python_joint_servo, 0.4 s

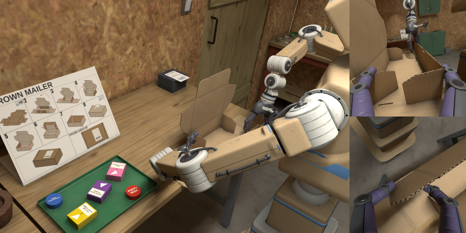R joints 91 36 -116 119 -48 -11 109, 314 -157 834, 4 31 -95, 54 80 28, 50, tips 0 -33 146, 0 33 146. L joints 49 35 -80 61 -32 63 109, 376 101 873, -10 -99 -6, -99 10 -9, 126, tips 0 73 146, 0 -72 147. Torso joints 508. Base. Camera -100 960 1603, 51 -67 -54, -76 -64 8
right.servo_j([1.582, 0.628, -2.032, 2.077, -0.840, -0.200, 1.909])
right.gripper.move(0.050)
right.move_thumb(0.000, -0.033, 0.146)
right.move_index(0.000, 0.033, 0.146)
left.servo_j([0.855, 0.611, -1.402, 1.066, -0.565, 1.101, 1.902])
left.gripper.move(0.126)
left.move_thumb(0.000, 0.073, 0.146)
left.move_index(0.000, -0.072, 0.147)
torso.move(0.508)
base.move(0.000, 0.000, 0.000)

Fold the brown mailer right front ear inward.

right.servo_j([1.604, 0.485, -2.008, 1.830, -0.823, -0.045, 1.700])
right.gripper.move(0.049)
right.move_index(0.000, 0.033, 0.147)
left.servo_j([0.853, 0.601, -1.410, 1.041, -0.581, 1.105, 1.929])
left.gripper.move(0.125)
left.move_thumb(0.000, 0.072, 0.146)
left.move_index(0.000, -0.071, 0.147)
